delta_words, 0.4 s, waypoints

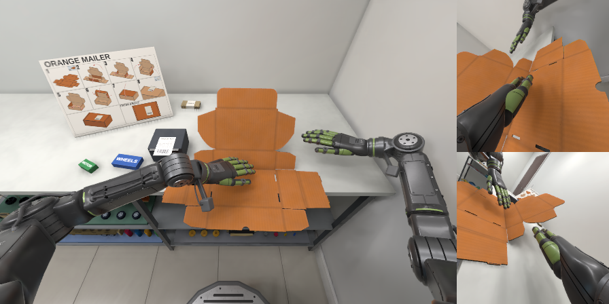R 340 504 438, -37 90 21, -79 -43 44, 30, tips 56 104 74, 27 145 95, 5 153 102, -18 145 97, -40 123 85. L -5 522 326, 9 99 12, -84 14 -52, 30, tips 55 -104 74, 27 -144 96, 4 -153 103, -17 -146 97, -40 -123 85. Base. Head 0 47. Camera 1337, 0 73 68, 100 0 0

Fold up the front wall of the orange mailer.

R left 1 down 16 near 80 ccw 2 tipleft 1 close 1t500500500i500500500m500500500r500501500l500500500 L right 9 up 22 away 19 tipnear 4 cw 16 tipleft 5 close 1t500500500i500499499m500500499r500501500l500499499 B500500500
